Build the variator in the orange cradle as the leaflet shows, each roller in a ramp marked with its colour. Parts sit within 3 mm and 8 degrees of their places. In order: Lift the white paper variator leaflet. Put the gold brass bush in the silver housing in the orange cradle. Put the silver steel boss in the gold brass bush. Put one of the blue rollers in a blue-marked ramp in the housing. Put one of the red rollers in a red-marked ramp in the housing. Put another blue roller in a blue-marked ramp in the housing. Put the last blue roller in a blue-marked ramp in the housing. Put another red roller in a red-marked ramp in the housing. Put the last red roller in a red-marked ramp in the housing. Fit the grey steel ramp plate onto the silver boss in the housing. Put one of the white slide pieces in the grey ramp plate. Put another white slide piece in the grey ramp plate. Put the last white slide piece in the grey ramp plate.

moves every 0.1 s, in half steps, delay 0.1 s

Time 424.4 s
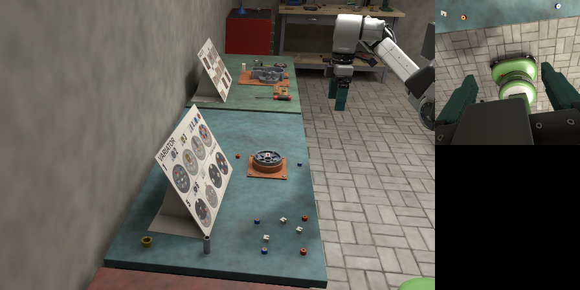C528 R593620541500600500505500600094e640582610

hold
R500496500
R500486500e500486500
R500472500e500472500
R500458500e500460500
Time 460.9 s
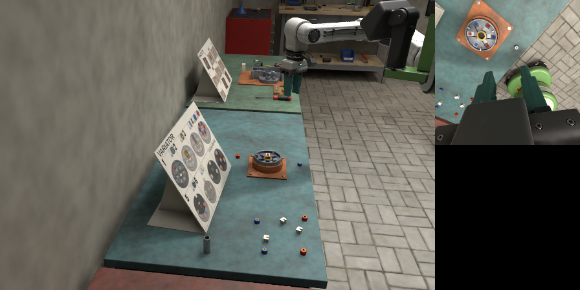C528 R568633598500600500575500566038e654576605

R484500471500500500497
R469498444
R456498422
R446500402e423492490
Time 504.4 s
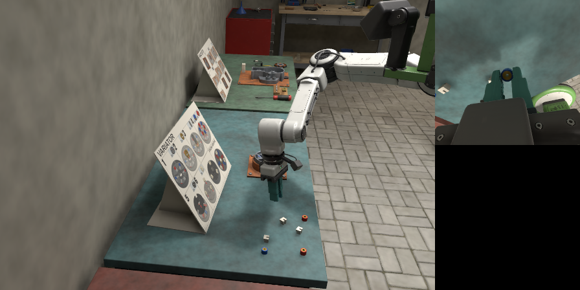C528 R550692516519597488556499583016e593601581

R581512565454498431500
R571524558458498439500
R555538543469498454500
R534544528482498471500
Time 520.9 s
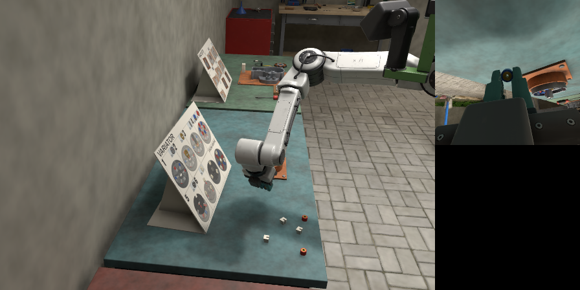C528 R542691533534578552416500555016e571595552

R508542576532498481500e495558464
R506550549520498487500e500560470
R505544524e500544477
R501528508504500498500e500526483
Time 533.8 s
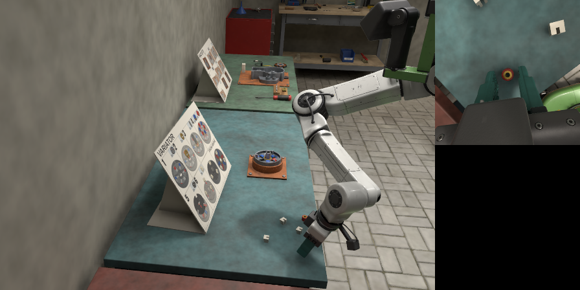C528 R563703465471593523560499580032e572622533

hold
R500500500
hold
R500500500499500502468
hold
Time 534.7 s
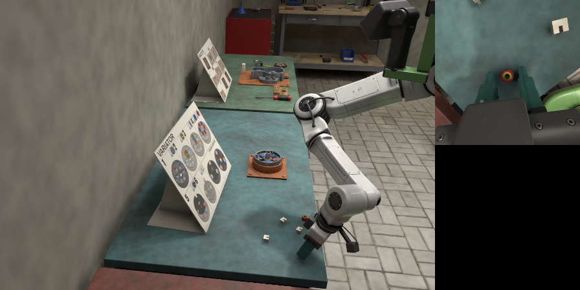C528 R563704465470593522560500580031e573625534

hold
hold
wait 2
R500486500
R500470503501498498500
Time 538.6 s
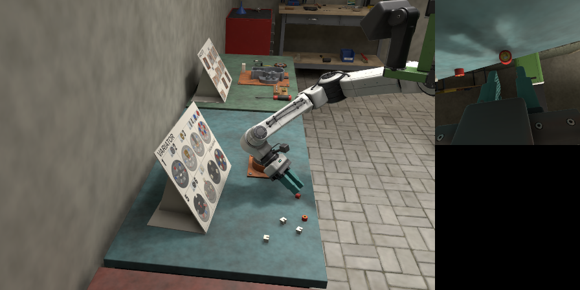C528 R571696534569561463547500588026e601619581

R500500500510436537500
R499500502506430542500e491462508
R498498499502430544500
R500498500496430545500
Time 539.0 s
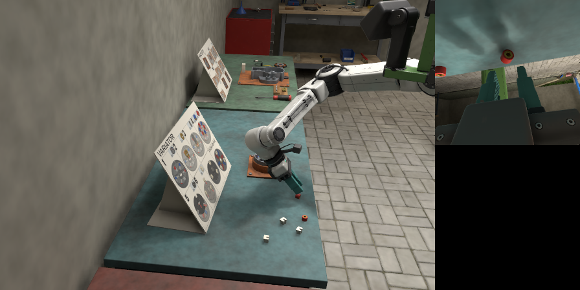C528 R571696534563577492512501599029e599612582

R500500500490430543500
R500500500484430541500e538480533
R499500502480430537500
R499500502476432535500
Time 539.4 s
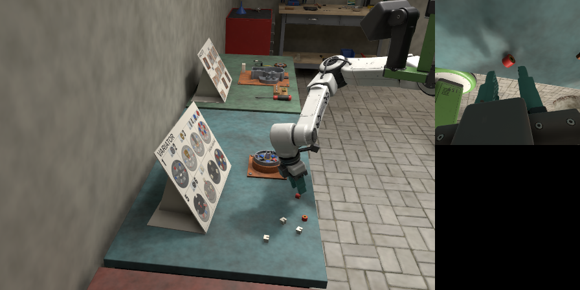C528 R571696534529595514455500589031e604607587

R500500500476438529500e563486539
R500502500477450520500
R500508500483466512500
R500508500490482507500
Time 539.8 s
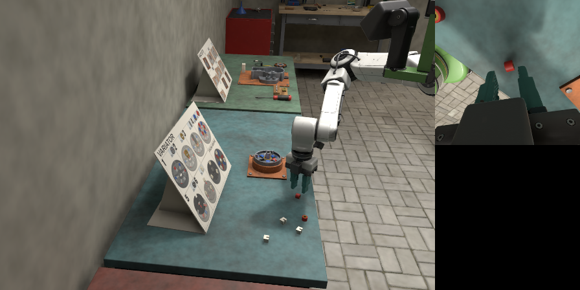C528 R571696534504600504421500561031e616604595

R500504500
R500502500499498502500
hold
hold
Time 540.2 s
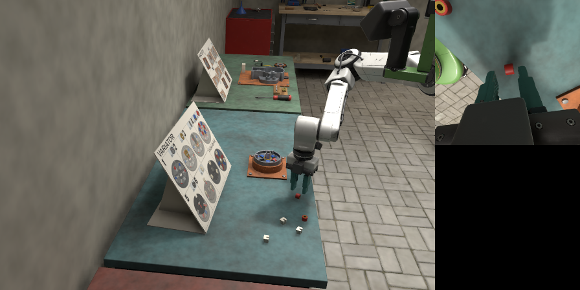C528 R570697534500600500416500554031e619605596

R499508504500500500496
R498518506
R498522506
R499520502
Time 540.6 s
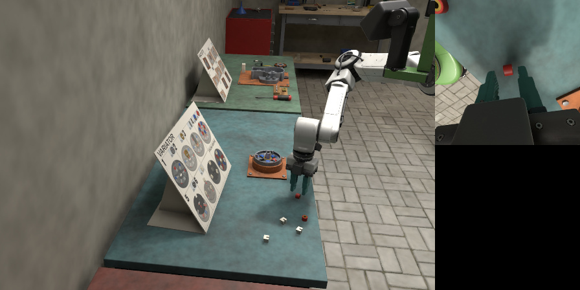C528 R570699535500600500416500554027e619606596

R500514500
hold
hold
R500500500500500500473
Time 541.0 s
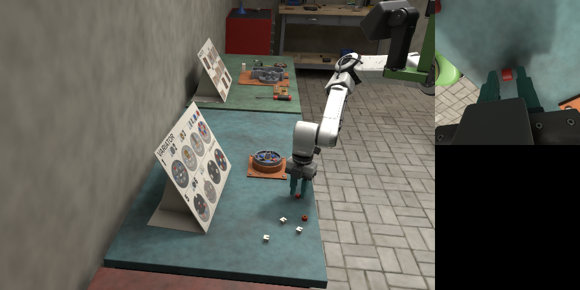C528 R570702535500600500416500554027e619608596

hold
hold
hold
hold
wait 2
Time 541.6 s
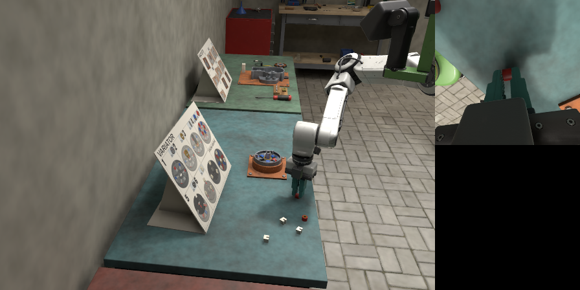C528 R570702535500600500416500554013e619608596

hold
R500484500
R500464500
R500434500e498454509
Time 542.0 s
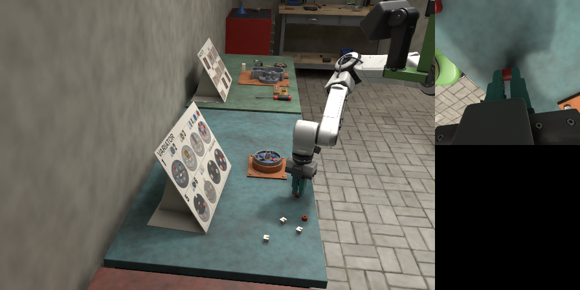C528 R570701535500600500416500554013e620608596

R500414500e499436512
R499404504501502498500e500430510
R494412511501506498500e507434510
R482438534500512500500e514448511
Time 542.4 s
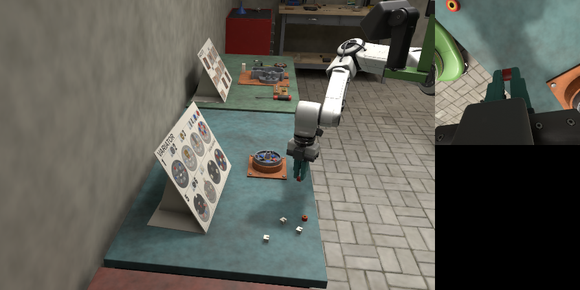C528 R570683536500600500416500555013e620596598

R467468560500520500500e520464510
R451488589500530500500
R439492609500538500500
R435502617500540500500
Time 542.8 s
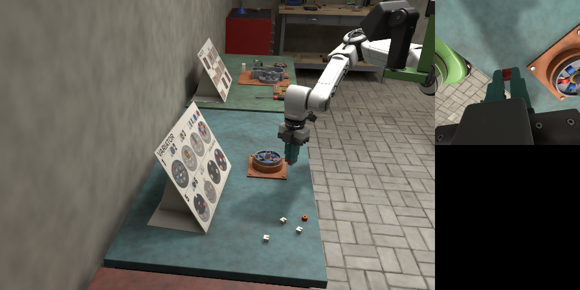C528 R562676550500600500427500568013e624587600

R434500618502540501500e502500501
R438500613502540501500e494502498
R441504606502536501500e486508495
R456520582500528500500e485518494
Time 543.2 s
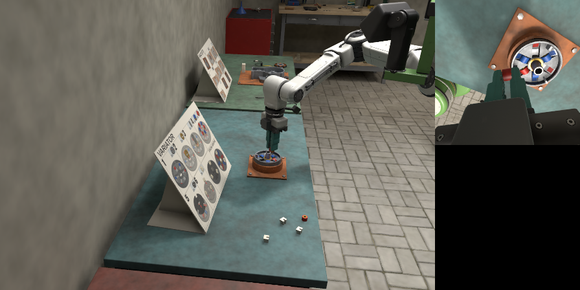C528 R550676571500600500447500585013e625588601

R468536556502518501500e483528492
R484552528502510501500e486534492
R494558511
R500548500
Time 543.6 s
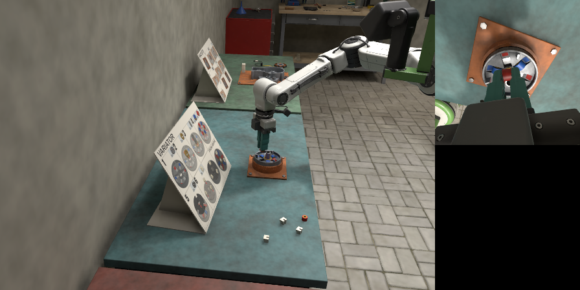C528 R543685585500600500461500592013e622593599

R501530498
R501512498
hold
hold
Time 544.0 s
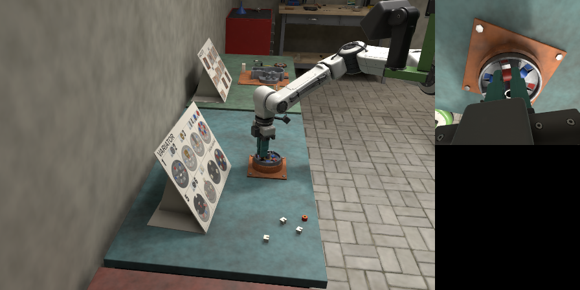C528 R543691585500600500461500592013e621598598

hold
R500500500500496500500
R500504497500490500500
R501508496500490500500
R500510497500494500500
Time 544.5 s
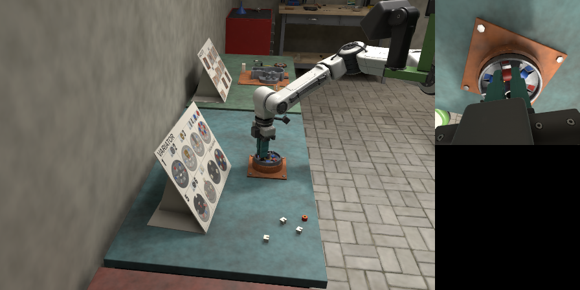C528 R543691584500600500456500590013e621598598

R500510500
R500510500
hold
R501502498
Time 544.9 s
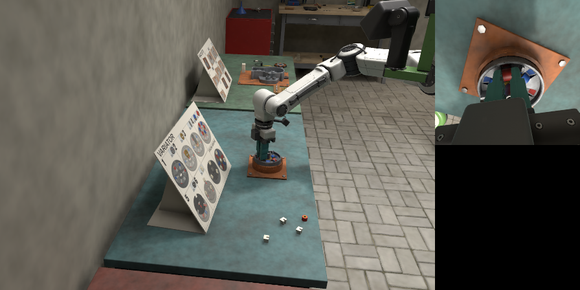C528 R543693584500600500455500589013e620600598

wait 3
R502498501500500500510
R502498501500500500503
R500492500
R500480500
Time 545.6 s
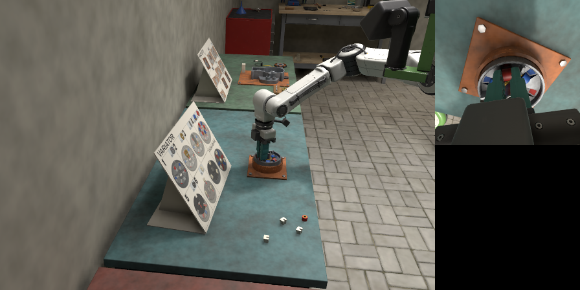C528 R543693584500600500455500589013e620600598

R500462500e504472505
R500444497e507460508
R505446484499498502500e511464508
R515464464496494505500
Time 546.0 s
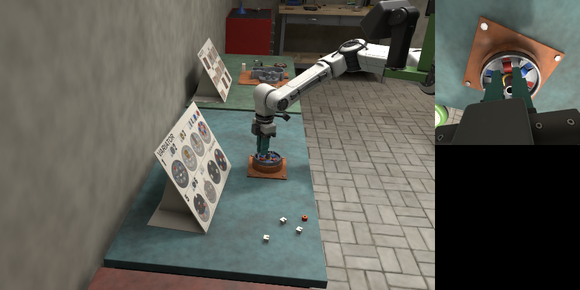C528 R543686584500600500455500589016e621595599

R522482437495490506516
R531494411494486511500
R537500393493482512500e528510509
R542500387490482513500e525516506
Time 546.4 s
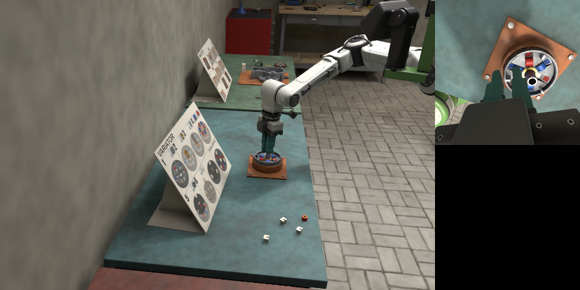C528 R547681572495600498449500586016e626593601

R543500382489482512500e518522503
R543500382489482512500
R541502381490482513500
R541508381488482513500
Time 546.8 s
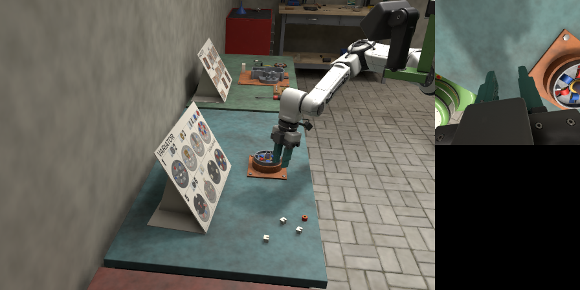C528 R556681547487599490438500579032e630597602

R541522381488480513500
R543538382489480512500
R541550388488482509500
R537554400488484509500e497582468
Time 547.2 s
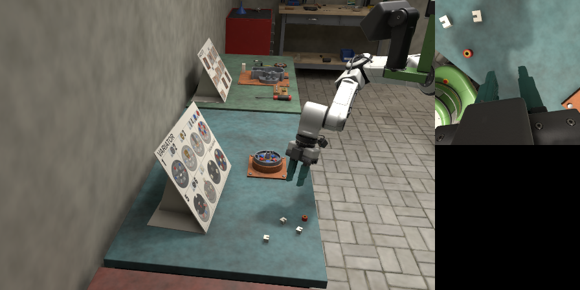C528 R565686522480596480428499569032e630612599

R529546422491488508500e499566472
R519532447494492505500
R512518471496496502500
R504508488
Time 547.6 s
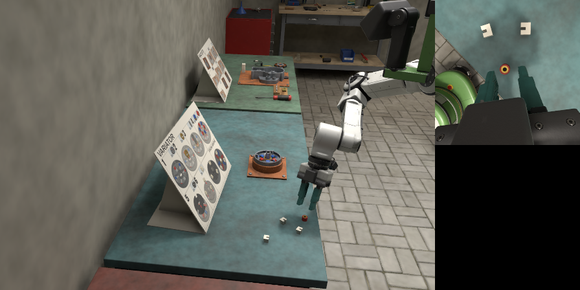C528 R571695506477593472422500563032e630626593

hold
hold
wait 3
R500500503
hold
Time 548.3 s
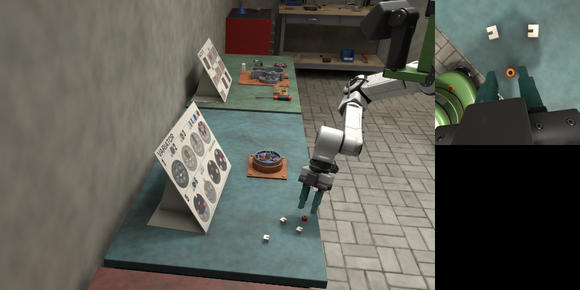C528 R571696504477593471422500562032e630627592

hold
hold
R499506502
R498514503
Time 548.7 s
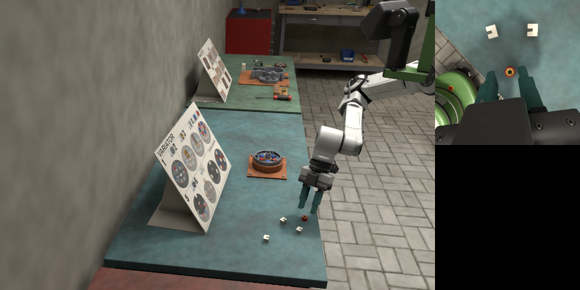C528 R571697504477593471422500562032e630627593

R498524503
R497532500
R498528499
R501520498
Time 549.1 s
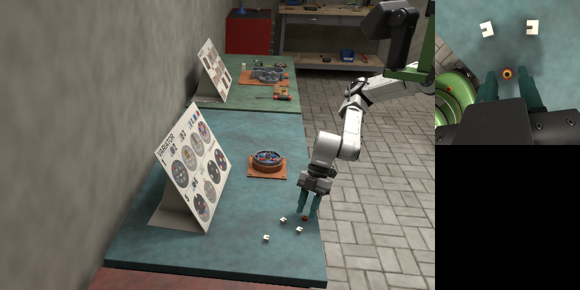C528 R571702505477593471422500562032e631629592

R502510501
hold
R500500500
R500500500500500500468
hold
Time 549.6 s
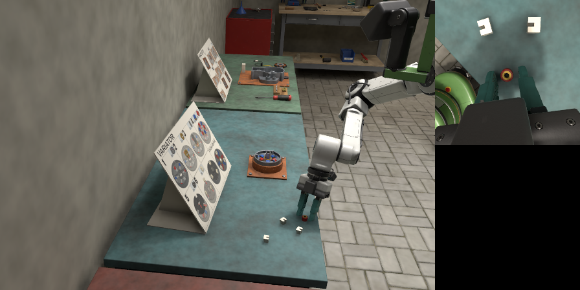C528 R571704505477593471422500562032e631631591

hold
hold
hold
hold
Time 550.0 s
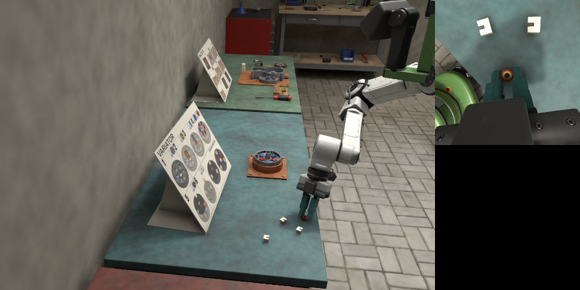C528 R571704505477593471422500562017e631631591

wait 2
R500486500
R499470502501500498500
R496452515510498493500
R496442532522498484500
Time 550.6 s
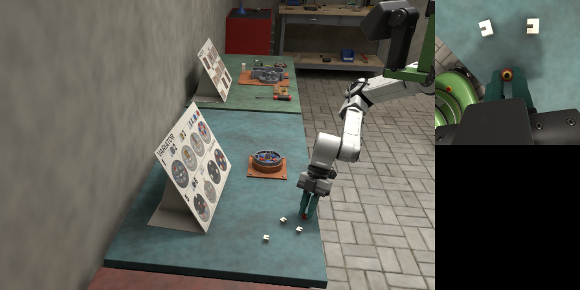C528 R571701505477593471422500562016e631629592

R491454558537496470500
R489474582552496461500
R484488598562494454500e368398456
R484494605568494449500
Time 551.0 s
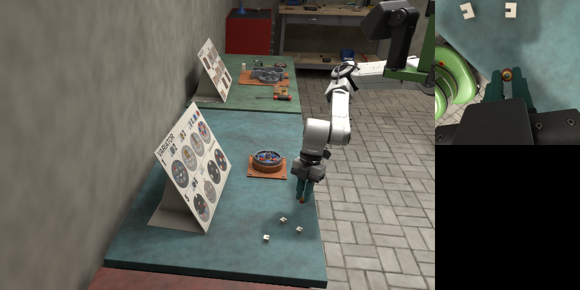C528 R569693516496600495420500560016e613612592

R481498606571494448500
R482500604571494451500
R483512600568494456500
R486524589560496460500
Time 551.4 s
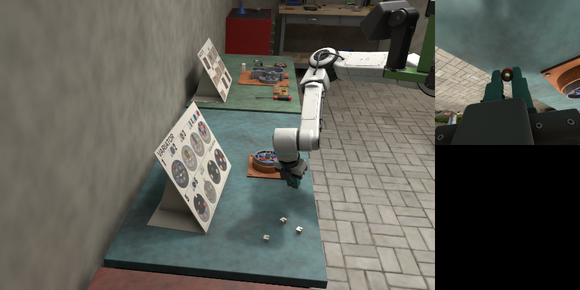C528 R566692535525590536418500557016e589600577

R491538566544496471500
R495544544529496482500e473544445
R499540522516498492500
R500526507
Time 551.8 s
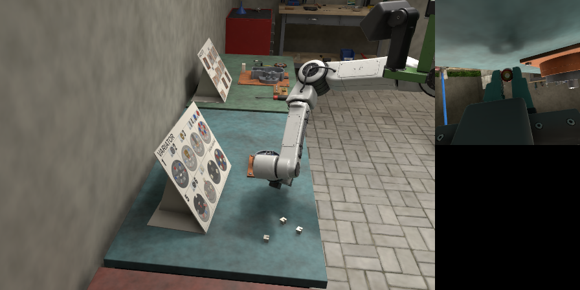C528 R563699552544559567416501554016e579607562

R502512501
R502504501
hold
R500500500
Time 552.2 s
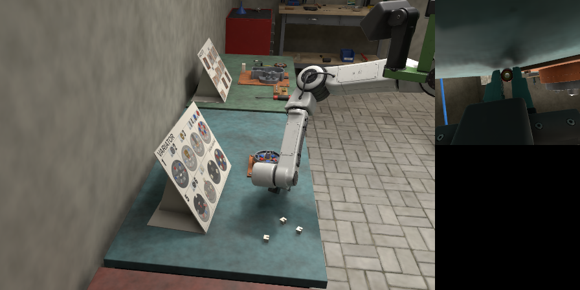C528 R563702553544557569416500554016e579610560

hold
R500500500500500500510
hold
R500492500
R500480500
R500472500497502500500
R500468500495508504500
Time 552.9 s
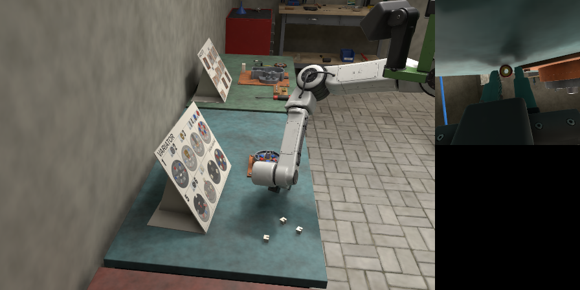C528 R563701553544557569416500554026e579609561

R500472500490522507500
R500486500482538514500e524484541
R500496500478554523505e540486557
R500500500474564531500
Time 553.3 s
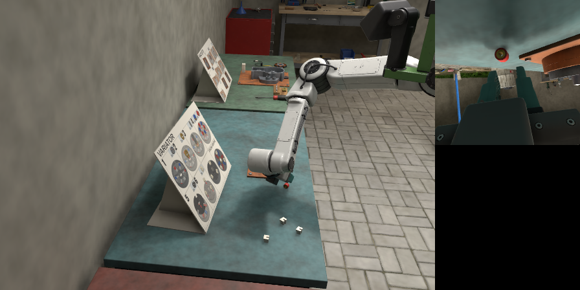C528 R563696553550565557425500566026e582605567

R501500498476570535500
R501500498480572537500e580492577
R501500498486570542500
R500498500490570543500
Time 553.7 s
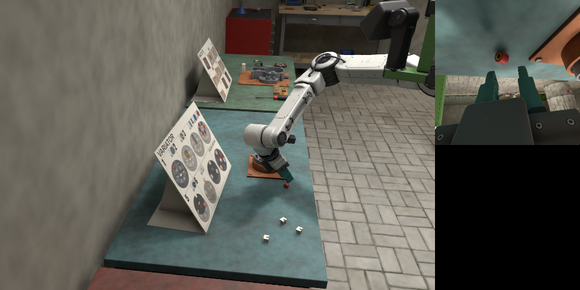C528 R563696553550584519465499594031e596603582

R500500500496570545500
R500500500502572544500
R500500497506568542500
R500500497510562537500
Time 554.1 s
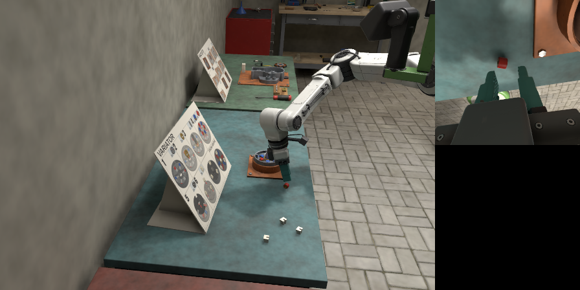C528 R563696553524597497516499599031e616604595

R500504497511550528500e556524515
R500508500508536519500
R500510500504520511500
hold
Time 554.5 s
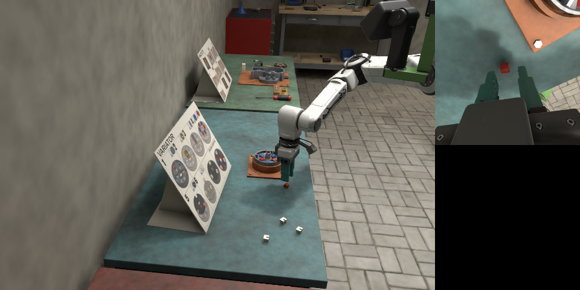C528 R563697552502600499551500586031e629610599

hold
hold
R499508494500500500496
R499518492
